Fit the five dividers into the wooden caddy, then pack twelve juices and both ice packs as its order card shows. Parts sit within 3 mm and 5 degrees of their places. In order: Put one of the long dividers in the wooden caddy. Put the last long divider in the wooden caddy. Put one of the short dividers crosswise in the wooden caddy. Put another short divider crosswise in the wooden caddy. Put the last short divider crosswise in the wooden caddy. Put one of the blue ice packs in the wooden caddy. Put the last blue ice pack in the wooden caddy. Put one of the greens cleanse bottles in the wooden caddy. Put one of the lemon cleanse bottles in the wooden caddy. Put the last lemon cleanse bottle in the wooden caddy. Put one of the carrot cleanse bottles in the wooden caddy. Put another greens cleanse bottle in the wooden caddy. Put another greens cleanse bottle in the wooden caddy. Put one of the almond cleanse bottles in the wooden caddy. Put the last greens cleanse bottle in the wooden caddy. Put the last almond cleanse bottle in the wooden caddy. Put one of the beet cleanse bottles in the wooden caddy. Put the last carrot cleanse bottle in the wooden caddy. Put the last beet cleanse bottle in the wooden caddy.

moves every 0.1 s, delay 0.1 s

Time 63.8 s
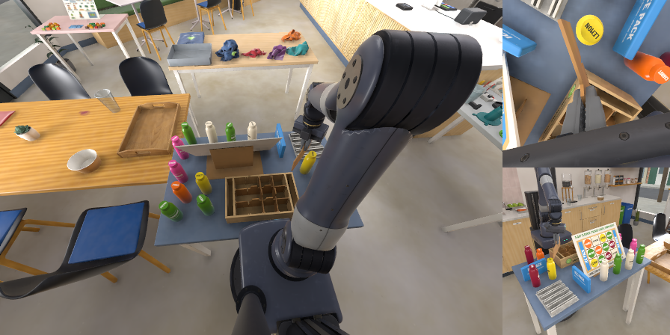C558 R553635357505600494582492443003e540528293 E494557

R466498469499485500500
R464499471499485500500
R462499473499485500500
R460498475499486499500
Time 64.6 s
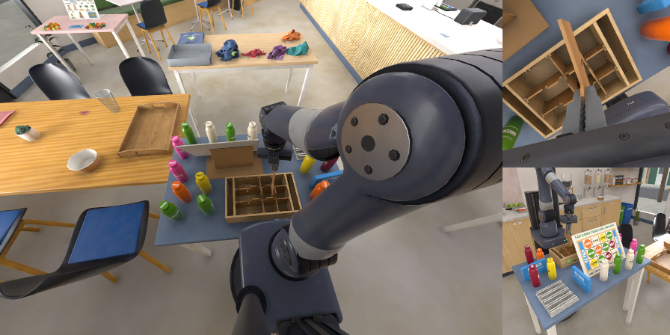C558 R521634333511599495598489483003e535524273 E494557

R454517484499486500500
R460529487499489500500
R469537490499492500500
R481535495499495501500
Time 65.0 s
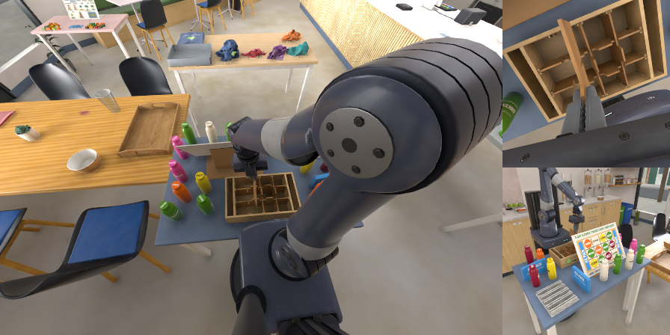C558 R502642326513599497599487503003e529525279 E494557

R492526498500498501500
R498514500
hold
hold
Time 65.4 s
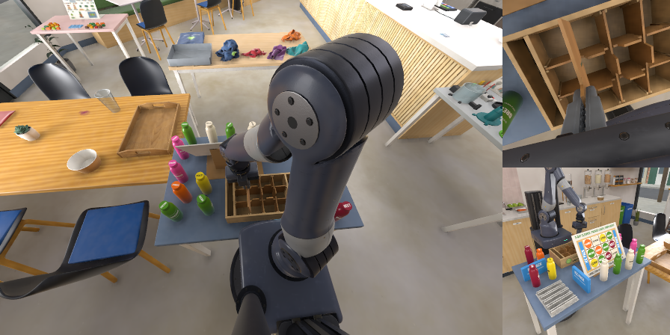C558 R497653325513599497599487507003e521528287 E494557

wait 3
R501500501
hold
hold
R501500500
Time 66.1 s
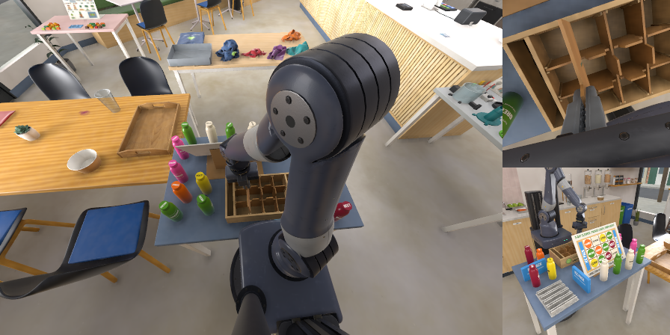C558 R497654325513599497599487507003e521528287 E494557

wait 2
R501504499
R501507498
R501506500
R501503502
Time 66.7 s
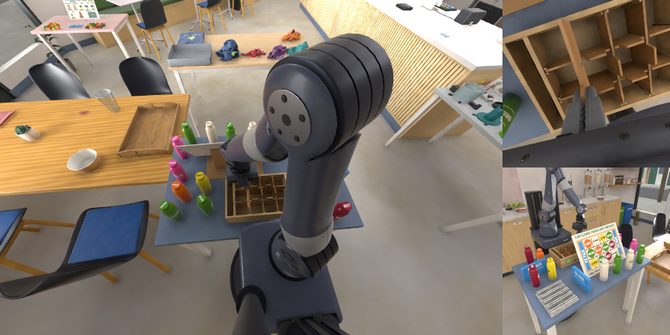C558 R497655325513599497599487507003e520528289 E494557

R500503501502499500500
R500505499503499501500
R496505498502500501500
R493503499
